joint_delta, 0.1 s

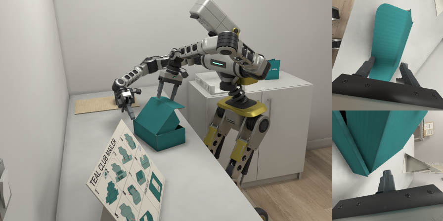R joints 81 34 -90 60 140 -58 13, 591 -98 911, 11 81 -57, 7 56 82, 0. L joints 125 10 -111 101 100 -67 -7, 439 -20 1001, 36 -3 -93, 93 -7 36, 70. Torso joints 361. Base. Camera 1290 1264 1534, -51 -78 -37, -82 57 -5

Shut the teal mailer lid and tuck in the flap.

R473457507457495506478500 L498492501489502497503500 B500500500
